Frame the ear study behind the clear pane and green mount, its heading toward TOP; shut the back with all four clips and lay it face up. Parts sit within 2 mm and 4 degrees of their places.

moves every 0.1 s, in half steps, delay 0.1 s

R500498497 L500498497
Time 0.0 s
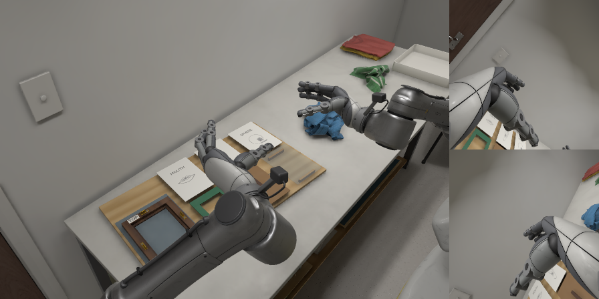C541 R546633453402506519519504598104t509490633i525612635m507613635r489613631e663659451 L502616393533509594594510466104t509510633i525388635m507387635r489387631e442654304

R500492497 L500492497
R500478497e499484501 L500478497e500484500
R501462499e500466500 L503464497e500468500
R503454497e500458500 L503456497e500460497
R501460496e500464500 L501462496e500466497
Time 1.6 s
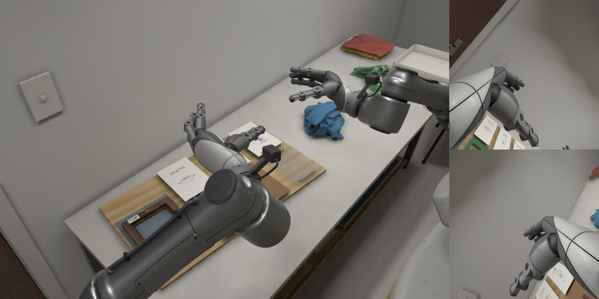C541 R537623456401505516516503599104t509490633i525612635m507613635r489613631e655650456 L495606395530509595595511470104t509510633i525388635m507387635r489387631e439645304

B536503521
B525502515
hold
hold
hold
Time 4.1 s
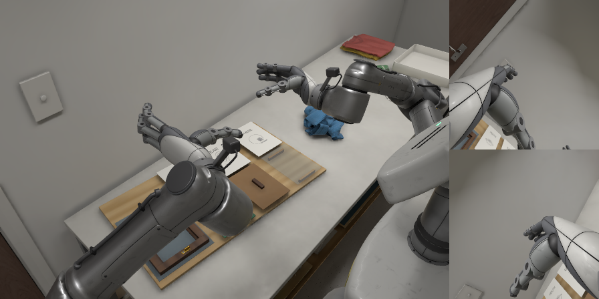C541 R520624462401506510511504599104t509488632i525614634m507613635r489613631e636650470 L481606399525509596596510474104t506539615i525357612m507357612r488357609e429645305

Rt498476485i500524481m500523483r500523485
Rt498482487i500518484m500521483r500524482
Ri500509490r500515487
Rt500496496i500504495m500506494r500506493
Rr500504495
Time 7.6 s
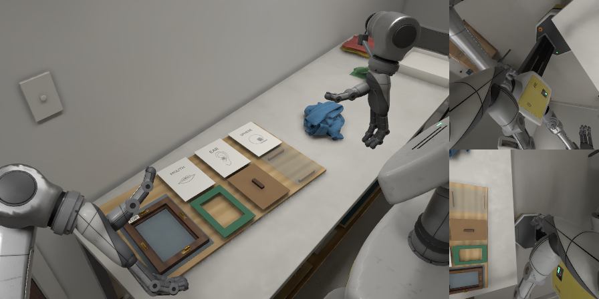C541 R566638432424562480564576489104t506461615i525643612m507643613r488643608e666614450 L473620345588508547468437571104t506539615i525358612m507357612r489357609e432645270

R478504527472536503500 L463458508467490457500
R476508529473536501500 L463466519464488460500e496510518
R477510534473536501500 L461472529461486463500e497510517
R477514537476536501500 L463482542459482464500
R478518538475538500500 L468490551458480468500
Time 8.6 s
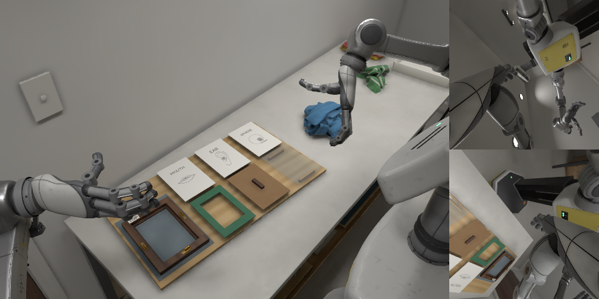C541 R553646452419559506533553422104t506461615i525643612m507643613r488643608e664622455 L454613367570504571430524567104t506539615i525358612m507357612r489357609e430645277

R483538542477538494500 L482544573452472488500
R484542544477538494500 L484552572453470492500
R484544544477538494500i500499501m500499501r500500501 L484558569453470495500i500501501m500501501r500501501
R484548544477540491500t500501501m500499500r500498503 L482566565452468497500t500499500m500501500r500503502
R487550544479540490500t499504503i500497502m500498501r500495505 L481572561452468499500t499496503i500503502m500501501r500505505
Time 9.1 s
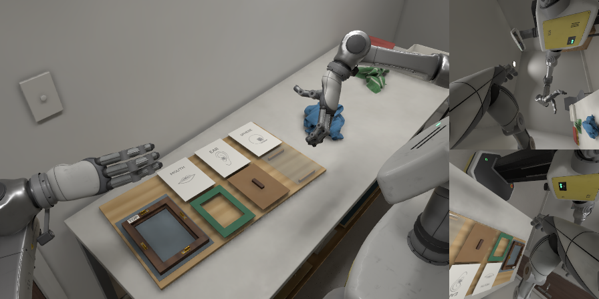C541 R549658465427566519505533406104t506461615i525642612m507642613r489643609e661628458 L448627386552531579421552532104t506539615i525358612m507358613r489357609e430644280

R488554542479538490500t500501500i500497502m500498502r500498502 L475578555453466501500t500499500i500502502m500502502r500502502
R491556542480538491500t500503502i500495505m500496505r500497503 L474582551456464504500t500497502i500505505m500504505r500503503
R492560541482540490500t500504503m500495505r500496504 L470588543456462507500t500496503m500505505r500504504
R494564540482540487500t501505503i500496504m500495505r500495504 L467588535457462508500t500495503i500505505m500505505r500505504
R497566540482540487500t500504504i500495504m500494504r500495504e489516508 L462590526459460509500t500496505i500505505m500505505r500505504e500474503
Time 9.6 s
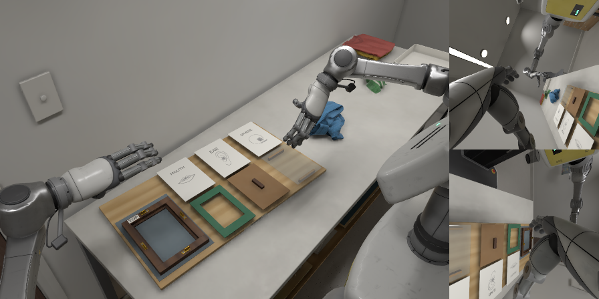C541 R546673477443577529473516405104t506465618i525637617m507637618r489637615e659635460 L440649400528564572418555484104t506534618i525364618m507363618r489363615e429641282

R500568540482540487500t500503504i500498501m500499500r500496504e484524510 L457592519462460512500t500497503i500502501m500501500r500505504
R504568538485540487500t499509505i500494504m500496502r500495504 L450592509464458515500t499490506i500507504m500505502r500505504
R505572537485540487500t500500501i500499501m500499502r500499501 L445588501464456518500t500499501i500503502m500503502r500501501
R507572535486538486500t500502502i500497503m500496504r500498502 L436588489467456521500t500498502i500503503m500504504r500502502
R510568533487536487500t500502503i500501500m500501500 L431582481471456522500t500500501i500498499m500499499r500501501
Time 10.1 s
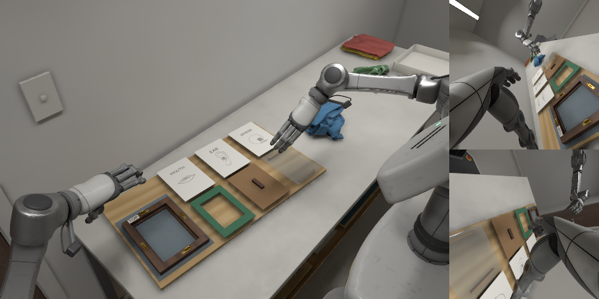C541 R547693488464588532442506418104t507472624i525631622m507632622r489631620e656640462 L426674403497586551428534439104t507527624i525370623m507369622r489369620e429634281

R512560530490532487500t499507504i500496502m500498500 L431570472477458522500t499495503i500503501m500501500
R512552524493528490500t500498499i500499501m500498502r500499500 L435556468483462522500t500502499i500501501m500502502
R510538518496522493500t499499499m500499500 L449538471488470520500t499500500i500500501m500499500
R507528513497516494500t499507503i500496502m500498501 L465526478491480514500t499494503i500504502m500501500
R504516507497510497500t500500499i500499501m500499501 L482512487494490508500t500501499i500501500m500501501
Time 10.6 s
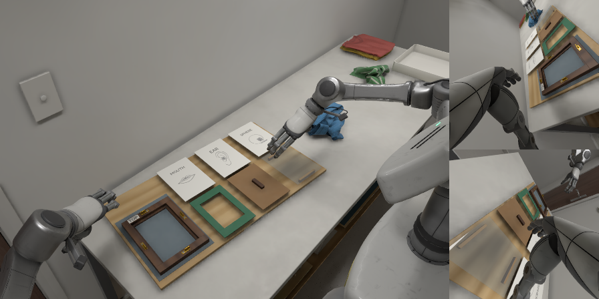C541 R550707495480593532424506435104t507474626i525629623m507630623r489629621e654644463 L408690396469590531449512415104t507526626i525371624m507369623r489371621e430627280

R503506503499504499500t499502501i500498501m500499501 L492504494499496504500t499502499i500501501m500501501
Rt499494497i500502499m500501500 Lt499507497i500497499m500499500
Rt500497499i500501500m500500501 Lt500502499m500500501
Lt500501499i500499500m500501501
R500498497
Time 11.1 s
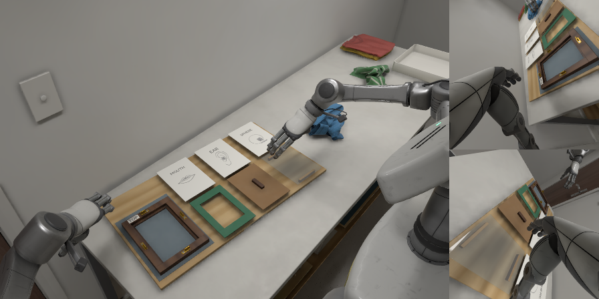C541 R551709496483593531423507437104t507473626i525629624m507629625r489629621e653645463 L406691395466589529451509413104t507526626i525371624m507370624r489371621e431626279

L503498497
R500496494
L503498497
hold
hold
R499508501493500496500t500498499i500499501m500499501
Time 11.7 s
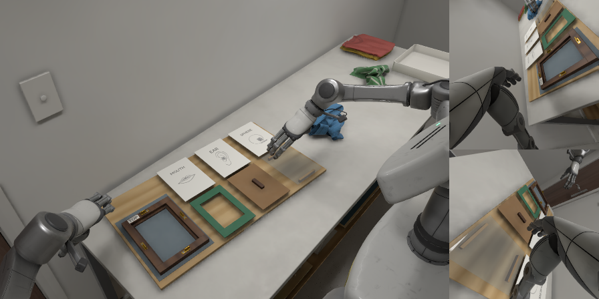C541 R551708495482593532423507437104t507473626i525629625m507629625r489629621e653645463 L407691395466589529451509413104t507526626i525371625m507371625r489371621e431626279

R497520506485500493500t500501500i500499500m500499500r500499501
R493534510475500488500t499502501i500497502m500498501
R493542513470502484500t500499499i500499500m500499500
R491544514468502484500t500500499
R491544511470500484500t499504501i500498500m500499500
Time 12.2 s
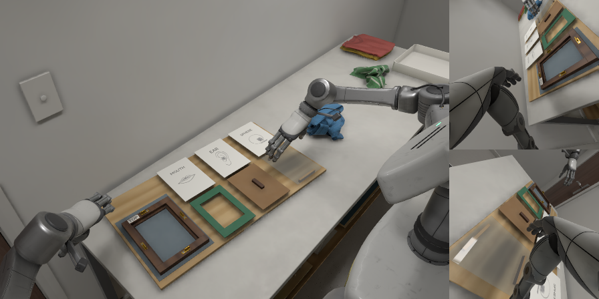C541 R550715497490598516423502436104t507474626i525626626m507627626r489628622e645651467 L407691395466589529451509413104t507526626i525371625m507371625r489371621e431626279

R494544506478500488500t499510504i500495502m500497501
R497542503487500493500t500501500i500501500m500501500
R500536500t500498499m500501500
R501530499
R501518499t500498499
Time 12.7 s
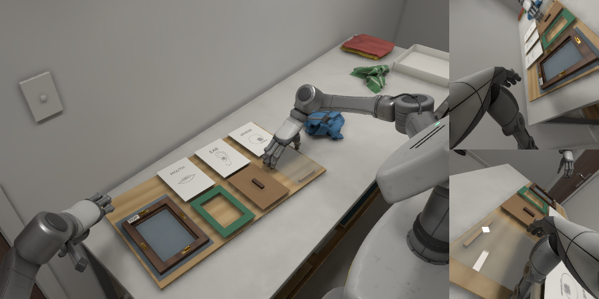C541 R549727498498600498423498436104t507477627i525626626m507627626r489628622e634660469 L407691395466589529451509413104t507526626i525371625m507371625r489371621e431625279

hold
hold
Rt500502500i500499501m500499501r500498501
Rt501505502i500495504m500495504r500495504
Rt501508504i500492506m500492506r500492506
Rt501510505i500490506m500490506r500490507
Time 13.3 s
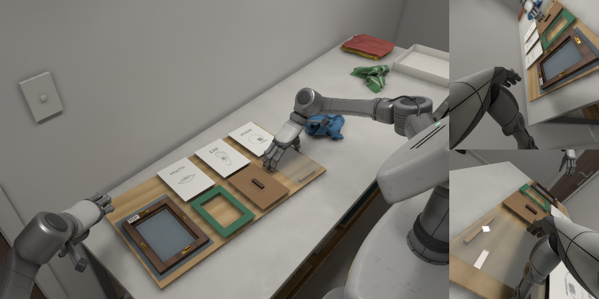C541 R549729498498600499423498436104t507478627i525625627m507625628r489626623e634661469 L407691395466589529451509413104t507526626i525371625m507371625r489371621e431626279

Rt500503502i500496502r500489506
Rt499500500i500494502m500499500r500497501
Rt499513503i500490503m500497499r500496501
Rt500526506i500486504m500494500r500496501
R501498499t500529507i499484505m500493501r500496501
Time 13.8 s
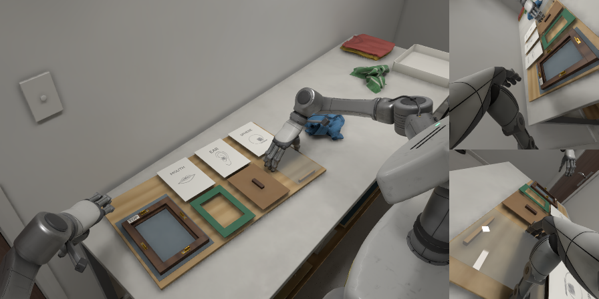C541 R549729498498600499423498436104t507478628i525620631m506618632r489619629e634661469 L407691394466589529451509413104t507526626i525371625m507371625r489371621e431626279

R501488499t500530506i499480506m500490503r500495501
R500474497t500530505
R500458497500500500500t500529506
R500452497t500529505r500495501
R501456499t500528505
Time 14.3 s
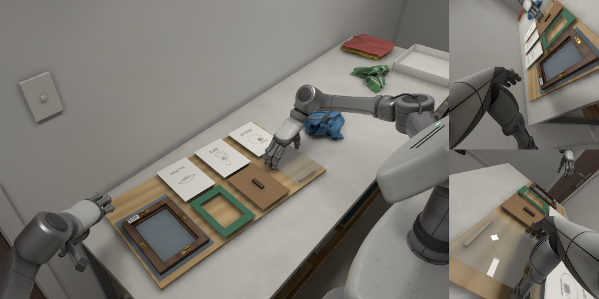C541 R549725498498600499423498437104t508482628i525620631m507618633r489620628e634659469 L407691395466589529451509413104t507526626i525371625m507371625r489371621e431626279

R501468499t500529505m500490501r500495501
R501482499t500528505r500496501
Rt500528505
Rt500528505
Rt500528505
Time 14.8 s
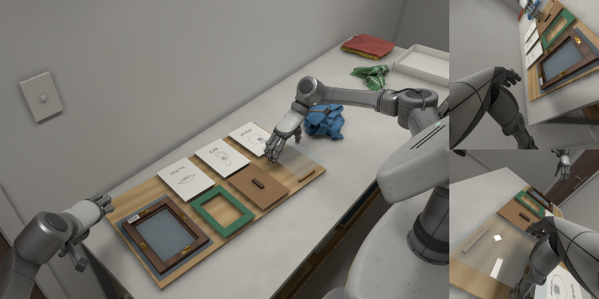C541 R549718498498600499423498437104t508482629i525620631m507618633r489621627e635656470 L407691395466589529451509413104t507526626i525371625m507371625r489371621e431626279

R499496496t500528505
R486494486501500501500t500528505
R469490474504500504500t500528505
R447484460508500509500t500528505
R430478445510500513500t500528505
R422474437511500514500t500528505
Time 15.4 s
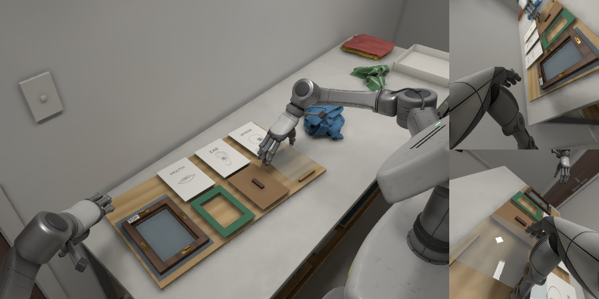C541 R540716492494600503423497436104t508482629i525620631m507618633r489621627e634656470 L407691395466589529451509413104t507526626i525371625m507371625r489371621e431626279

R419474434511500514500t500529505
R416474434511500514500t500529505
R416476434511500514500t500529505
R416476434510500516500t500529505
R417476435508500514500t500529505
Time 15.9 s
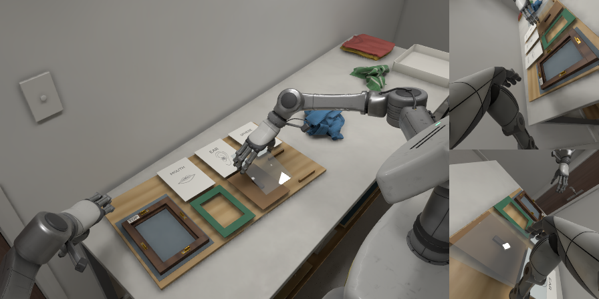C541 R518710476483598513423495436104t508482629i525620631m507618633r489621627e628656471 L407691395466589529451509413104t507526626i525371625m507371625r489371621e431625279

R417480435508500511500t500529505
R417486435507500510500t500529505r500495502
R417490435t500529505
R419496437t500529505i498480506
R419500440499500499500t500529505r500494502
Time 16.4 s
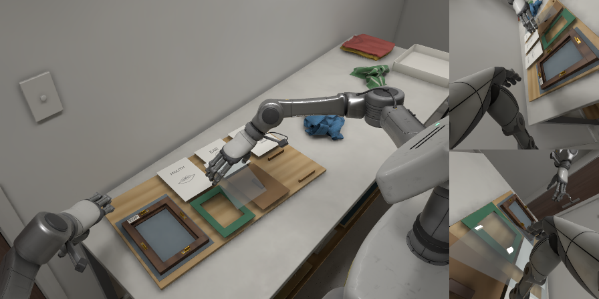C541 R496707461476595518423493436104t508482629i525621631m507618633r489621628e612656473 L407691394466589529451509413104t507526626i525371625m507371625r489371621e431625279

R419506440496500496500t500529505i498479506
R419510442494500494500t500529505
R420512444492500494500t500529505
R420512444492500494500t500529505
R421512443493500493500t500529505
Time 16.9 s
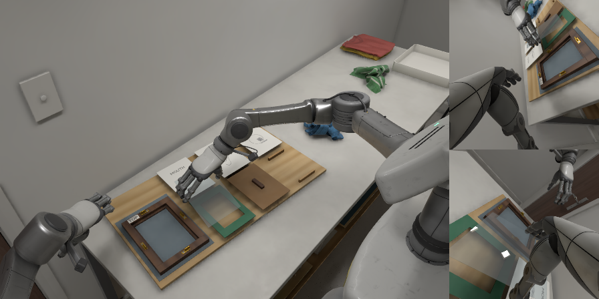C541 R474710446481597513423493437104t508482629i525621631m507618633r489620628e588657471 L406691394466589529451509413104t507526626i525371625m507371625r489371621e431625279

R423514444493500493500t500529505
R423514444493500493500t500529505
R424514445492500494500t500529505
R428510450492500494500t500529505
R445510461494500494500t500529505i498480506
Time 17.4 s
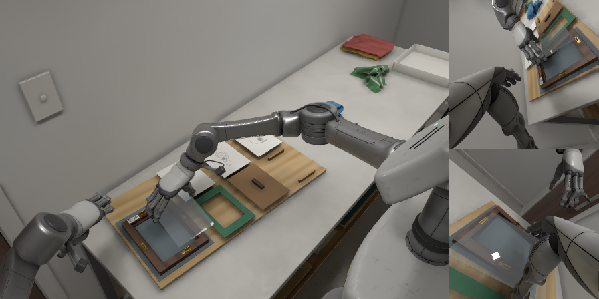C541 R452714430489599505423495437104t508482629i525621631m507618633r489620628e559661459 L406691394466589529451509413104t507526626i525371625m507371625r489371621e431625279

R462504473497500497500t500529505
R483502486t500529505
Rt500529505
Rt500529505
Rt500529505
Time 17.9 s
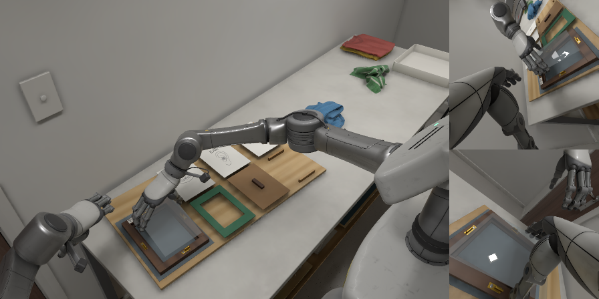C541 R446715426490599504423495437104t508482629i525621631m506618633r489620628e553661455 L406691394466589529451509413104t507526626i525371625m507371625r489371621e431625279

Rt500529505m501490501
Rt500529505
R504498501t500529505
Rt500529505
R504496501t500530505
Rt500530505
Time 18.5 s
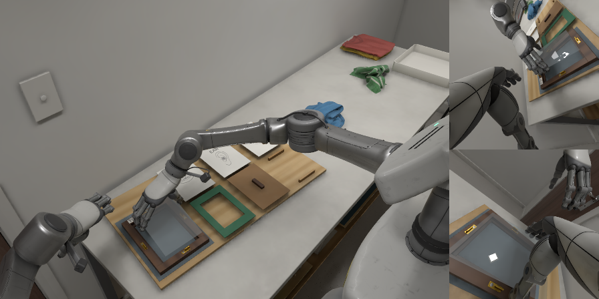C541 R446715426490599504423495437104t508482629i525621631m507618633r489620628e553661455 L406691394466589529451509413104t507526626i525371625m507371625r489371621e431625279

Rt500530505
R504498499t500530505i499480506
R499502499499500501500t500529505r500493502
R487508496497500506500t500529505
R483516494499500507500t500529505
R490522496497500506500t500530505
R497520497499500504500t500530505
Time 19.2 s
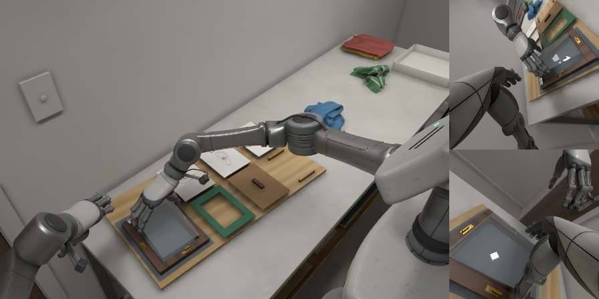C541 R444717426487599503423492437104t508482629i525621631m507618633r489620628e552664453 L406691394466589529451509413104t507526626i525371625m507371625r489371621e431625279

R501514499t501530505
R503508500t501530505
R504504499t501530505
R506500500t501530505
R507498499t501530505
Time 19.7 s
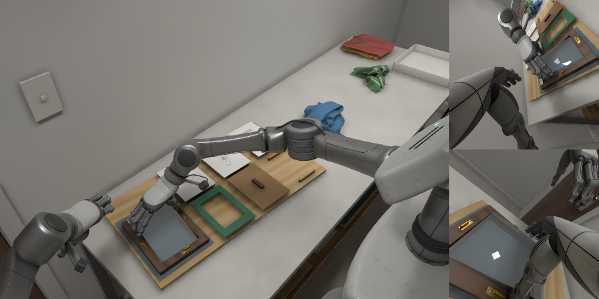C541 R443721425486599503423491437104t508483629i525621631m507619633r489620628e552667452 L406691394466589529451509413104t507526626i525371625m507371625r489371621e431625279

R507498499t501530505
R507498499t501530505
R506500500501500499500t501530505
R504500499503500497500t501529505
R503504497504500496500t501529505
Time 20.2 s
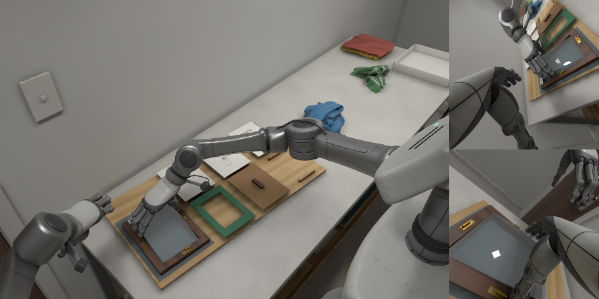C541 R444722425486599503423491437104t508483629i525621631m507619633r489621628e553667453 L406691394466589529451509413104t507526626i525371625m507371625r489371621e431625279

R500506497504500496500t501530505
R500506497504500496500t501530505
Rt501530505
Rt501530505
Rt501530505i498480506
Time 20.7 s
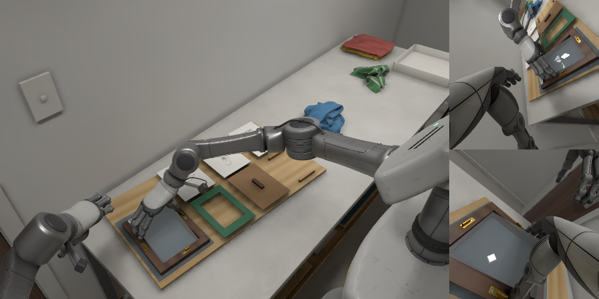C541 R444723425489599506423495437104t508483629i525621631m507619633r489621628e551666452 L406691394466589529451509413104t507526626i525371625m507371625r489371621e431625279

Rt501530505
R504498499499500501500t500515504i499490504m500495501r500496501
Rt500499500i501500500m500500501r500500501
Ri500500499m500501500r500501500
R503498500500500500500t500500499i500500499m500500499r500501499
Rt500500499i500501499m500500498
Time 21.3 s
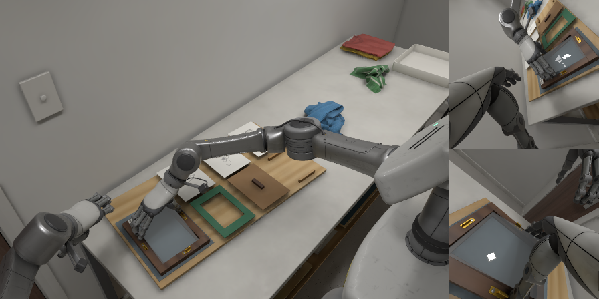C541 R444723425489599505423495437104t508480628i525623630m507620633r489622627e551666452 L406691394466589529451509413104t507526626i525371625m507371625r489371621e431625279

Rm500501498r500501499
Rt499495498i500505497m500505496r500504497
Rt499491497i500506495m500509494r500507495
Rt499493498i499504496m500507495r500504496
Rt500499499i499501498m500502498
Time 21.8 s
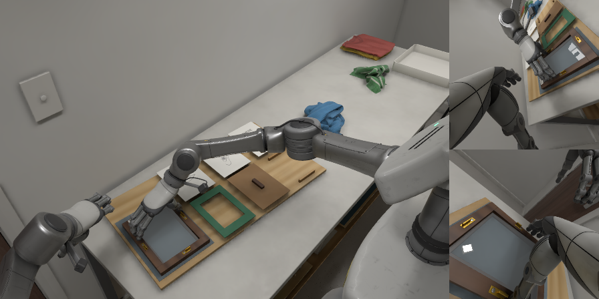C541 R444724425489599505423495437104t507474625i525628626m507627627r489628623e551666452 L406691394466589529451509413104t507526626i525371625m507371625r489371621e431625279

R503486500t500503501i500499500
R504466499i500499501
R521448507501500504500i500499501
R554442520504500507500m499499501r500500501
R583450533506500511500
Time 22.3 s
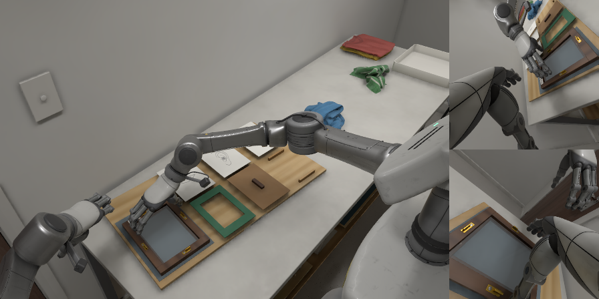C541 R446716426487599506423494437104t507475626i525627626m507628626r489628622e553663454 L406691394466590529451509413104t507526626i525371625m507371625r489371621e431625279

R600464539505498514500
R608478542505498514500
R611492542507498516500
R611506542507500516500
R607516541505500514500
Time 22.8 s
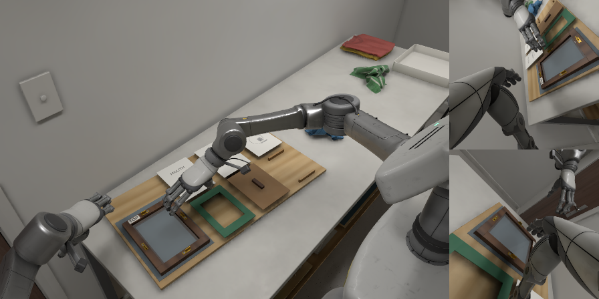C541 R471710436474596512425488436104t507475626i525627626m506627627r489628623e581658469 L406691394466589529451509413104t507526626i525371625m507371625r489371621e431625279

R592518534506500511500
R569516525503498509500
R541510516501498504500
R518506507501500501500
hold
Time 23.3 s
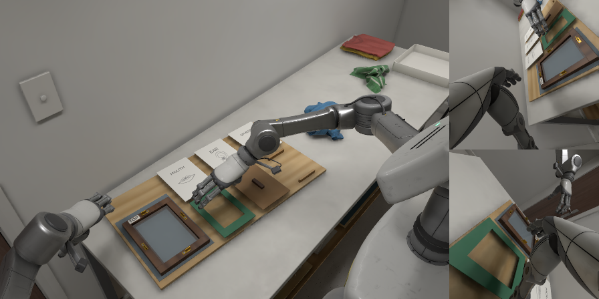C541 R489713443466593515426483435104t507475626i525627626m506627627r489628623e605661472 L407691394466589529451509413104t507526626i525371625m507371625r489371621e431626279

hold
hold
R500504503496500493500
R496510504492500486500
R491518506488500476500
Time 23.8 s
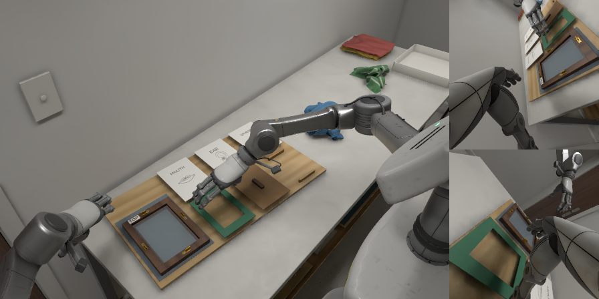C541 R489714444469594514425485435104t507475626i525627626m506627627r489628623e605661472 L407691394466589529451509413104t507526626i525371625m507371625r489371621e431626279

R490524507485500470500
R490524510483500466500
R490526510483500469500
R493530507489500477500
R497538503493500484500
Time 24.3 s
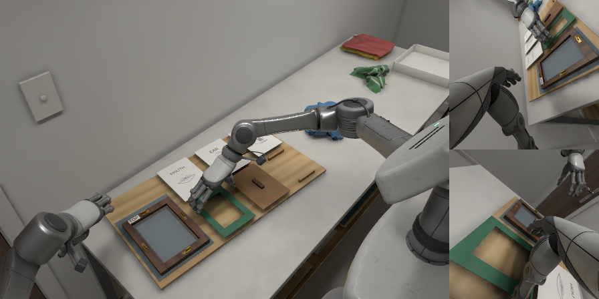C541 R487721445494600500423496436104t507475626i525627626m506627627r489628623e593663471 L406691394466589529451509413104t507526626i525371625m507371625r489371621e431625279

R501536501
R501530501
R503518500
hold
hold
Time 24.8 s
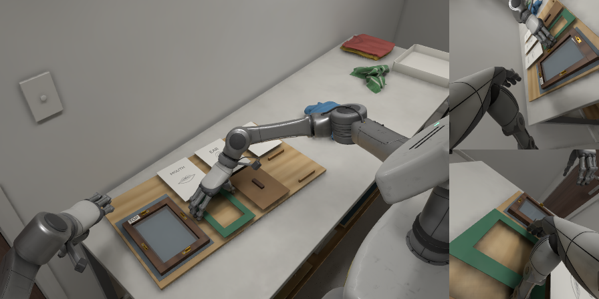C541 R487729446499600498423498436104t507475626i525627626m506627627r489628623e588667469 L406691394466589529451509413104t507526626i525371625m507371625r489371621e431625279

Rt500502500i500497501m500498501r500497502
Rt501505502i500494504m500495504r500494504
Rt501508504i500491506m500492506r500491506
Rt501510505i500490506m500490506r499490506
Rt500502502i500496503r499494503
Rt499503501i500497501m500500499r500497501
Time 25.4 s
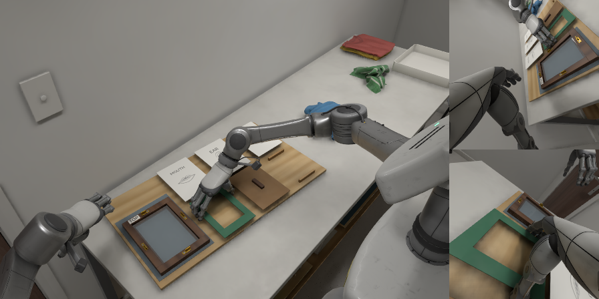C541 R486728446499600498423498436104t507479628i525621630m506619632r489620628e589667469 L406691394466589529451509413104t507526626i525371625m507371625r489371621e431625279

Rt500512503i500494501m500500498r500497501
Rt500518505i500492502m500499499
R503498500t499516504m500497500r500497501
R501486499t499514504i499491503r500496501
R501474499t499514504
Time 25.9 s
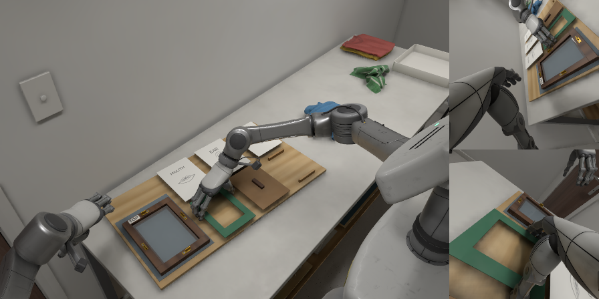C541 R487728446499600498423498436104t508481628i525620630m506619631r489620629e589667469 L406691394466589529451509413104t507526626i525371625m507371625r489371621e431626279

R501460499t499514504
R501454499t499514504
R501456499t499514504r501496501
R503468500t499514504m500496501
R503482500t499514504r500497501
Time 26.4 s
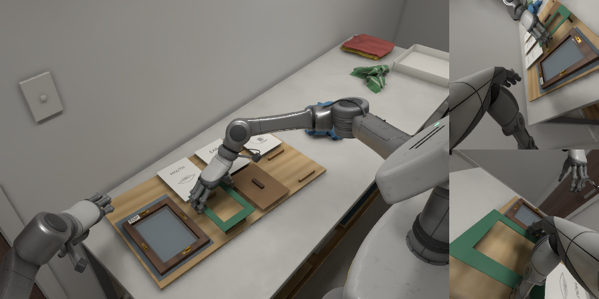C541 R486720445499600499423498436104t508481628i525620630m506619631r489620628e589662470 L406691394466589529451509413104t507526626i525371625m507371625r489371621e431625279

Rt499514504
Rt499514504
Rt499514504
R499498499t499514504
R487490493503500509500t499514504
R473480484507500516500t498514504
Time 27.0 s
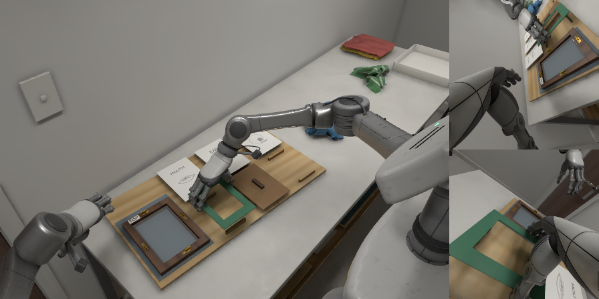C541 R486717445499600499423498436104t508481628i525620630m506619632r489620628e589660471 L406691394466589529451509413104t507526626i525371625m507371625r489371621e431625279

R456468473511500523500t498514504
R438462463514500528500t498514504
R424466457512500527500t498514504
R413476454511500523500t498515504
R409492455508500511500t498515504
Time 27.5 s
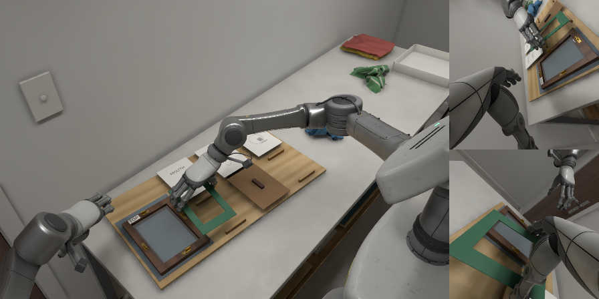C541 R470710438478597509424489436104t508480628i525620630m506619632r489620628e583659470 L406691394466589529451509413104t507526626i525371625m507371625r489371621e431625279

R409508455504502501500t498515504i500492503
R413522457502502490500t498514504r501497500
R420528461500502486500t498514504
R440526470499500487500t498514504r500498500
R461520480499500490500t498515504r500499500
